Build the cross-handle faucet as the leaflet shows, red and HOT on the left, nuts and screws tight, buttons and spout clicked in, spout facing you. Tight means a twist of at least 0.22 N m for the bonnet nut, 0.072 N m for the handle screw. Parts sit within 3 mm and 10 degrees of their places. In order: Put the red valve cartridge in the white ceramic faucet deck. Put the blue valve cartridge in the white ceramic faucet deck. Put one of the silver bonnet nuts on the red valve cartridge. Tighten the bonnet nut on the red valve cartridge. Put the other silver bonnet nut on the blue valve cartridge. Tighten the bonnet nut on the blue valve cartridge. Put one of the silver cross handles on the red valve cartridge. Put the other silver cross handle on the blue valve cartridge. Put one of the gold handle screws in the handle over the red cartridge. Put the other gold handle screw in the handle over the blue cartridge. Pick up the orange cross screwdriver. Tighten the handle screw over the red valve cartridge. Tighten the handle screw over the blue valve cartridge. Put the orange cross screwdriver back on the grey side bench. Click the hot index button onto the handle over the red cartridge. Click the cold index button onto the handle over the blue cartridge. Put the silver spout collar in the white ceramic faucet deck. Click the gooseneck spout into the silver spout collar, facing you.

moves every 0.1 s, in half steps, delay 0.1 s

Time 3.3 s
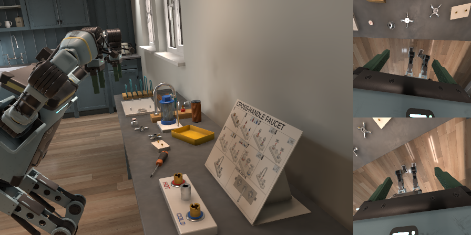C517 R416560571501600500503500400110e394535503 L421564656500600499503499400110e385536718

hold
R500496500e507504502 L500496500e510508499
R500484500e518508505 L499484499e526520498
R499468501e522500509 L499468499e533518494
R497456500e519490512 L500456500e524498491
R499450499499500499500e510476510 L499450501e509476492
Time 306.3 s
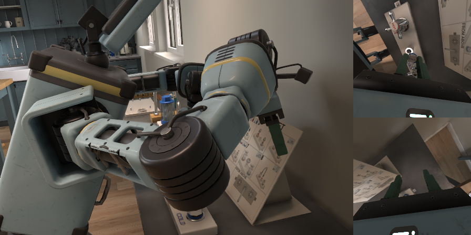C517 R550566409530595501484506402056e498543346 L506597473483599498586514451023e498551548

L488508399482594498500
L489512409482590498500
L490516422482580498500
L495522445487552498500
L497524467494526497500
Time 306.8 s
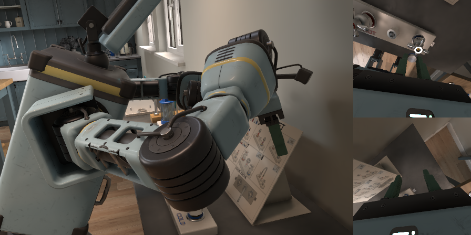C517 R550566409530595501484506402056e498543346 L503601450483598496530501405023e499556527

L499516484499510499500
hold
hold
L499500501
L500502500
L500514500
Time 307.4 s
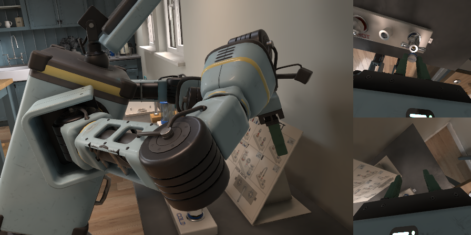C517 R550566409530595501484506402056e498543346 L503603448483598496526500403023e499557525

L503528500499500499500
L503534500
L503534500
L501528499
L501522499
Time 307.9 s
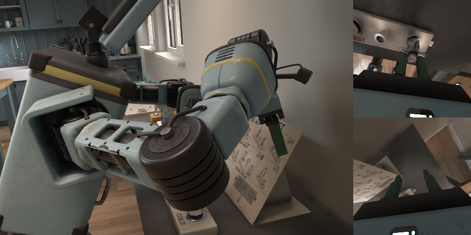C517 R550566409530595501484506402056e498543346 L504611448484599495526500403023e499561525

L501518499
L500516500
L500516500
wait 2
L499506501
L499498501
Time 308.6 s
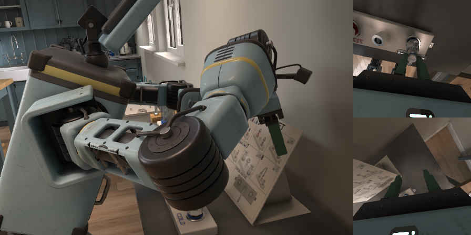C517 R550566409530595501484506402056e498543346 L504612448484599495526499403023e499562525

L499496501
hold
hold
hold
L499496501500500500520
hold
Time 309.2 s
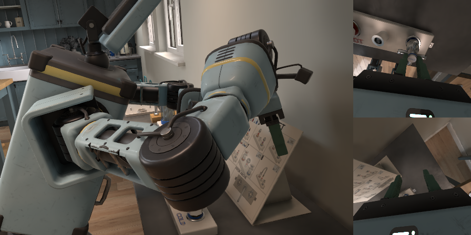C517 R551566409530595501484506402056e498543346 L504612448484599495526500403025e499561525

L500496500
hold
hold
hold
L496488504
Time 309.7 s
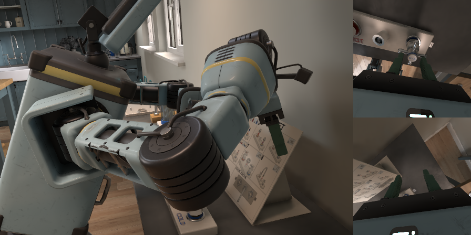C517 R551566409530595501484506402056e498543346 L504611448484599495526499403043e499561525

L490478512
L476482539500500497500
L459490568502498496500
L448496591502500496500
L444498604502500496500
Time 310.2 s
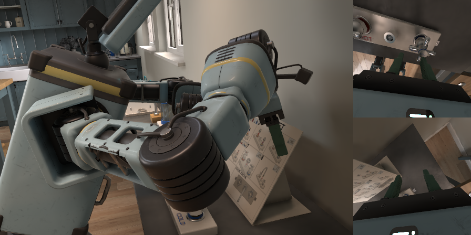C517 R551566409530595501484506402056e498543346 L497608458486599496526499403043e499560540

L448498611503500494500
L455498616503500494535
L462500617503500494500
L470500621503500494500
L481500624503500494500e436490619
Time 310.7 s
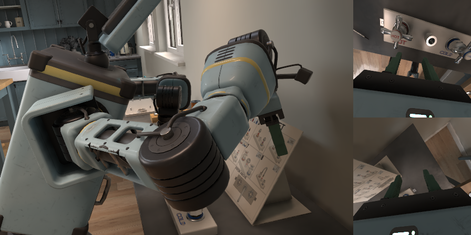C517 R550566409530595501484506402056e498543346 L484607489493600497526499403067e490559570

L492502624503500494500e422488619
L504502625503500494500e408492615
L515504622503500494500e398494605
L529504620505500493500
L544506615503500492500
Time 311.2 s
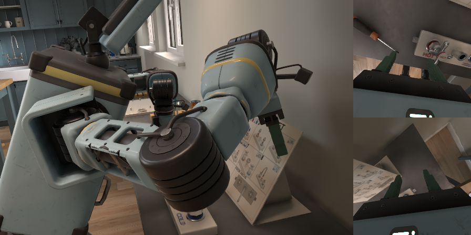C517 R550566409530595501484506402056e498543346 L485608523499600499526499403078e464557600

L560508608503500492500
L571508603505500493500
L581508594505500493500
L592512584503500492500e484498506
L599514574503500492500e506498497
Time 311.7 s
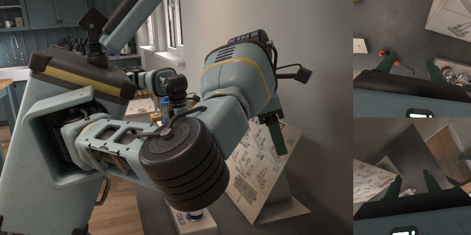C517 R550566409530595501484506402056e498543346 L503610551506600501526500403078e449557608

L604516568502500493500e525502488
L610518556502500493500
L614520550503498492500
L616524540503500492500
L618528533502500493500
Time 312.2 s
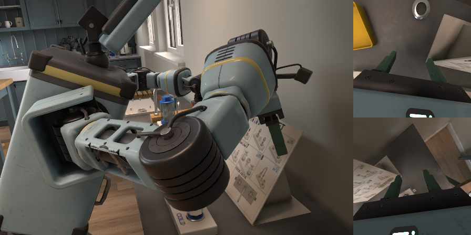C517 R550566409530595501484506402056e498543346 L532615569512599503526500403078e460559603

L614536526502500493500
L604544518502500493500
L575546510
L542540502
L517524498
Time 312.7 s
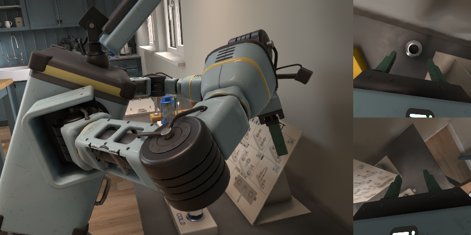C517 R551566409530595501484506402056e498543346 L557626575516599504526500403078e475565590

L504508496501500499500
hold
hold
hold
hold
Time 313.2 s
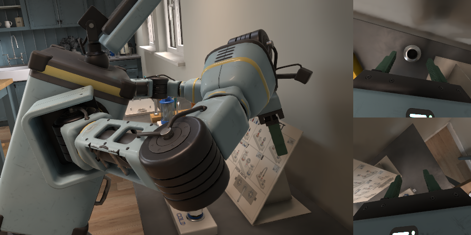C517 R551566409530595501484506402056e498543346 L558628575516599504526500403078e475565590

L501498499
hold
hold
hold
L501514499500520500500
L501528499500540500500
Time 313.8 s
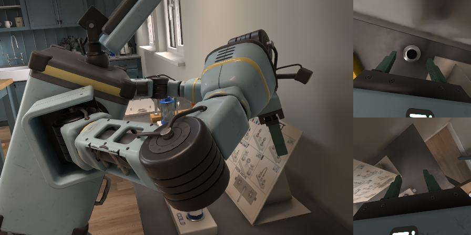C517 R550566409530595501484506402056e498543346 L559628574517599504520500402078e475566589

L500538500500536500500
L499540499500524500500
L499540499500512500500
L500536500
L500522500
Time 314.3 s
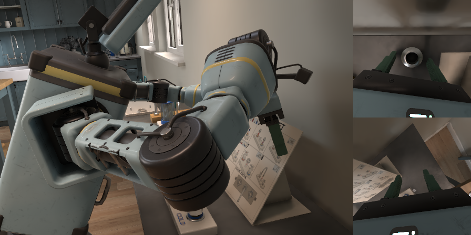C517 R550566409530595501484506402056e498543346 L559639574517599500500500400078e475571588

L501508499500500500460
L500502500500500500460
L500500500500500500460
L500500500500500500460
L500500500500500500490
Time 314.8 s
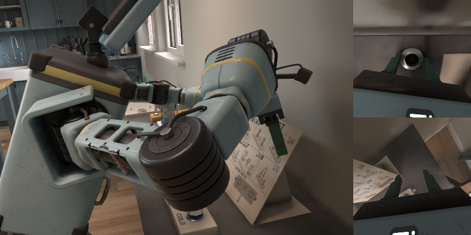C517 R550566409530595501484506402056e498543346 L559640574517599500500500400055e475571588

L500500500500500500490
L500500500500500500490
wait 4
L499474499
L499444499
L499410499
L497392497
L497380491500502500500e498440513
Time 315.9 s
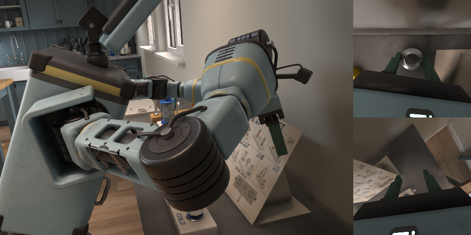C517 R550566409530595501484506402056e498543346 L558622574518598500500500400055e474563591

L493380487500504500500
L491378481500506500500
L488380475501506501500
L484384468500506503500
L482386460499508501500
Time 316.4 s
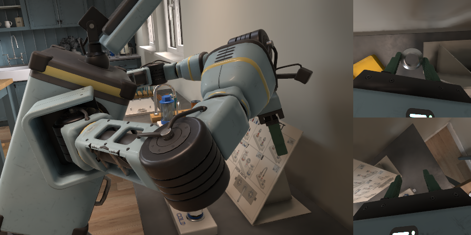C517 R550566409530595501484506402056e498543346 L555589568517598499495500400055e474548592

L476390454500510500500
L472394447501512501500
L468402437500512503500
L465408426499514501500
L461420419500514500500
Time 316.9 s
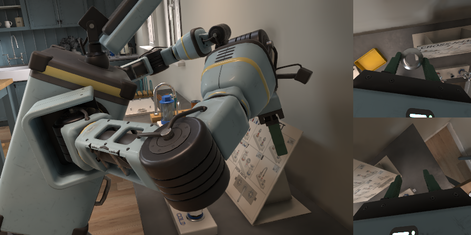C517 R551566409530595501484506402056e499543346 L547561552517599497483500401055e476535588

L455430411501516501500e502442473
L451444403501518501500e501440472
L449456398499518501500e505456470
L449470395499518501500e514470465
L447486393499518501500
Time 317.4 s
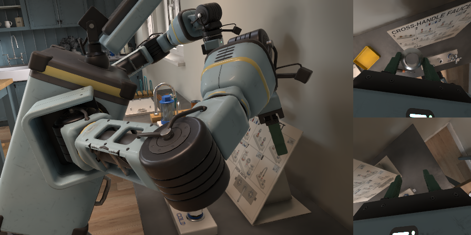C517 R550566409530595501484506402056e499544346 L534547525515599495467501405055e478522579

L446498389500520500500
L446514392500520500500
L447528393497518500500
L449542398497518500500
L453558405499518501500
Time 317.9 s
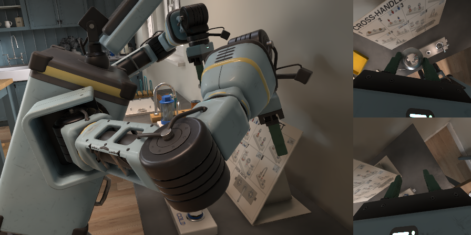C517 R550566409530595501484506402056e499544346 L519552495515599492451500413055e485521567

L457570412500516500500e529518454
L461582419500514500500e527522456
L464592429497514500500e527532459
L471602442497512500500
L476608454499510499500
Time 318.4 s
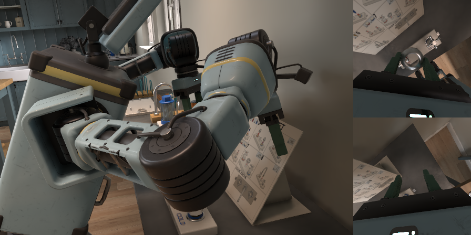C517 R550566409531595501484506402056e498543346 L509575474514599490440500420055e493529555

L482614463500508500500
L485616473500506500500
L491616481499504499500
L495610488
L497584494
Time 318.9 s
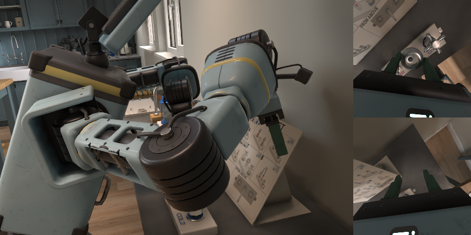C517 R550566409530595501484506402056e498543346 L506607467514598489436501423055e498546549

L499556499
L500528500
hold
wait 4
L500500503
hold
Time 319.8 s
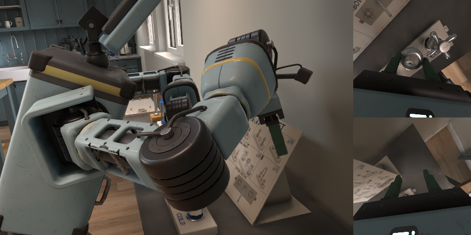C517 R550566409530595501484506402056e498543346 L505615467514598489436500423055e498551549

hold
hold
L481508512
L465516524500500503500
L466524526
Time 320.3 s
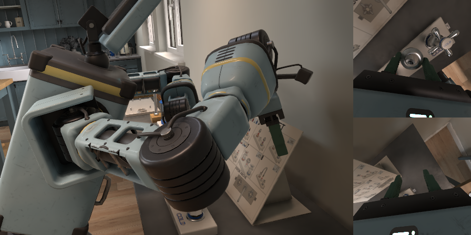C517 R551566409530595501484506402056e498543346 L502616470513599489436500423055e497552551

L477528519
L487526509e498508504
L497520503
L499510499
L500504500
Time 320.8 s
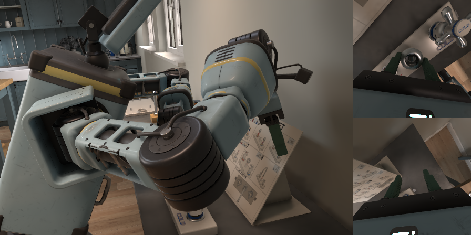C517 R551566409530595501484506402056e498543346 L498622472513599489436500423055e497554553

hold
L500500500
L500502500
L500516500
L500530500
L500536500
L500536500
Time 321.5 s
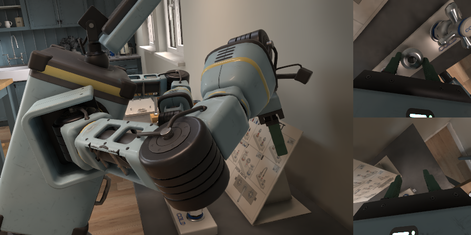C517 R550566409530595501484506402056e498543346 L498627472513599489436500423055e497558553

L500528500
L500520500
hold
hold
hold
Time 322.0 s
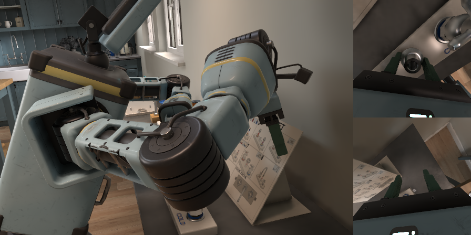C517 R550566409530595501484506402056e498543346 L498633472512599489436500423055e497561552

L500502500500500500519
hold
hold
hold
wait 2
L500476500
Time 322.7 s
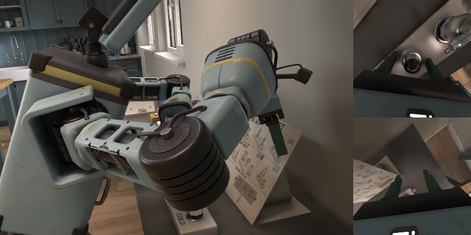C517 R550566409530595501484506402056e498543346 L498633472512599489436500423074e497561552

L500452500
L499436501
L498428507
L498414527500494503500
L497406549500488503500
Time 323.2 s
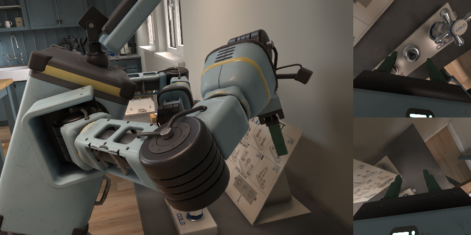C517 R551566409530595501484506402056e498543346 L498614474512599489437499422074e496550556

L494412573500484503500
L492424592501482504500
L491436602501482507500e444460598
L490444607501480507476
L490452613501480504500
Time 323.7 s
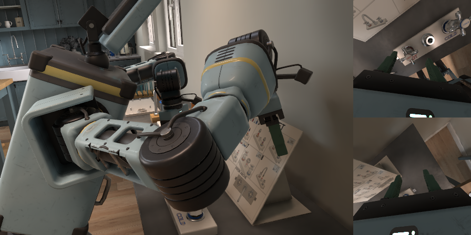C517 R551566409530595501484506402056e498543346 L496594499510599491451497413072e483539580

L490458616501480504500
L489462617503482506500e408494586
L489466617503482506500e401496578
L490470618501480504500e395502570
L490472621501480504500e394510560
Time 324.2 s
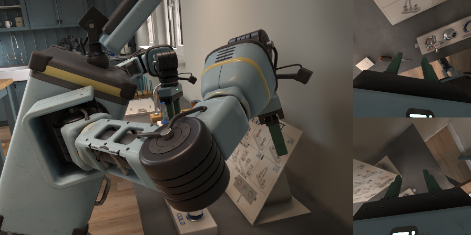C517 R550566409530595501484506402056e498543346 L493584531508599493468496405050e456538604

L490474621503480506500e398512546
L488476620503482506500
L490478621503482506500
L490480621503480503500
L490484621503480503500
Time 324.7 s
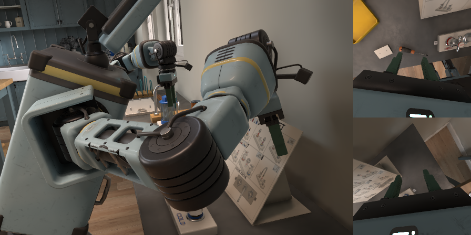C517 R550566409530595501484506402056e498543346 L490577564505600495485496401050e430542614

L490486624504480504500
L490486624504480504500
L491488623504480504500
L490494624504478504500
L490498624504478504500
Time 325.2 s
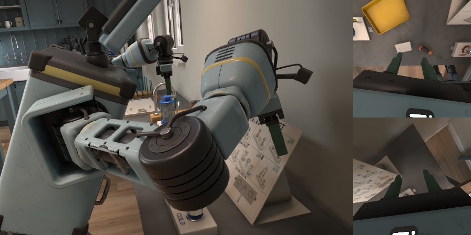C517 R550566409530595501484506402056e498543346 L486573597502600498504498400050e416546615

L490504621504478504500
L490514613504480504500
L493524583503486503500
L495528548503492500500
L499520523503496500500
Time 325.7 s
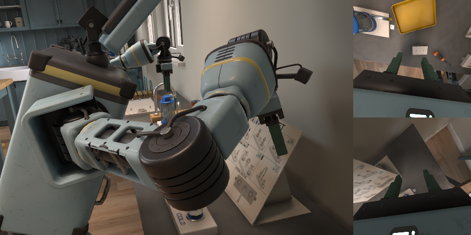C517 R550566409530595501484506402056e498543346 L484577622500600499519499402050e412548615

hold
hold
hold
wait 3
L500502500
hold
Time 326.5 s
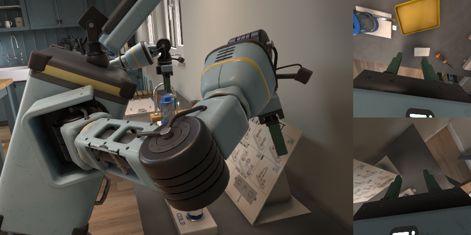C517 R550566409530595501484506402056e498543346 L484578623500600500520500402050e412548615

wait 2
B500501500
B500503500
L500500500 B500506500
B500510500
B500514500
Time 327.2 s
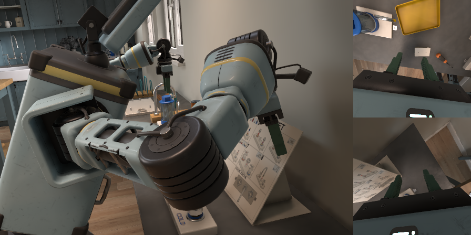C517 R550566410530595501484506402056e498543348 L484578624500600500520500402050e412548618

B500517500
B500519500
B500522500
B500525500
B500527500
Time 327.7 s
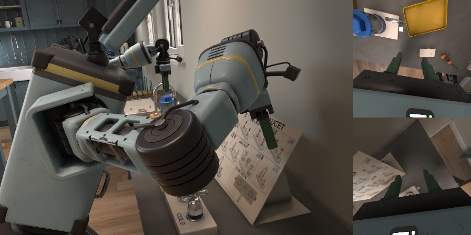C517 R548566421530595501484506402056e495543359 L481578634500600500520500402050e409548629

B501529500
B501532500
B500534500
B500535500
B500536501
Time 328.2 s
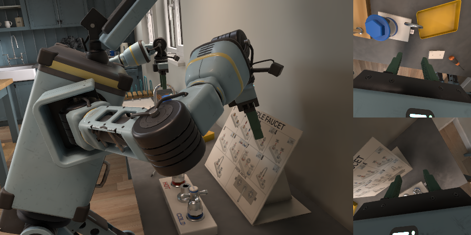C517 R544566438530595501484506402056e491543377 L478578651500600500520500402050e405548646

B500537501
B500538500
B500539500
B500539500
B501538500
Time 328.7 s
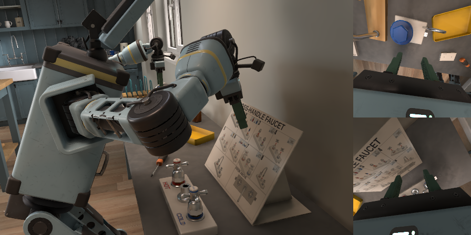C517 R539566459530595501484506401056e487543397 L472578672500600500520500402050e400548667

B501537500
B500537500
B500536500
B500534500
B500532500
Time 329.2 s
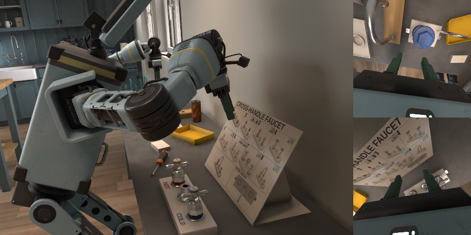C517 R535566479530595501484506401056e482543417 L468578692500600500520500402050e396548686

B500531500
B500529500
B500526500
B501524500
B501521500
